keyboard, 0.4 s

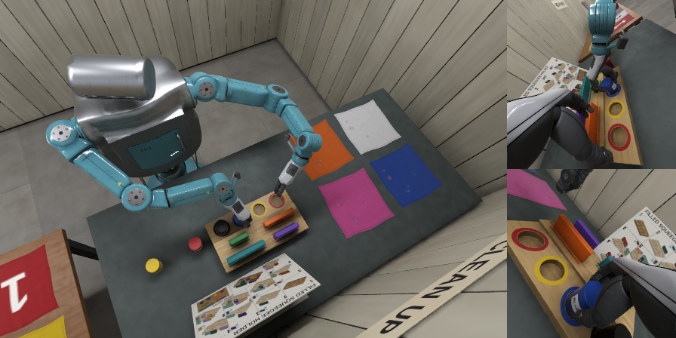R 14 1145 308, 0 100 1, 68 1 -74, 43, tips 14 16 124, 21 74 125, 4 74 125. L 178 1042 418, 0 100 0, 52 0 85, 75, tips 15 -2 124, 21 -92 125, 4 -92 126. Base. Camera 2016, 5 91 42, 100 -6 0

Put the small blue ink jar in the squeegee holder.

R> a1 f6 w1 x15
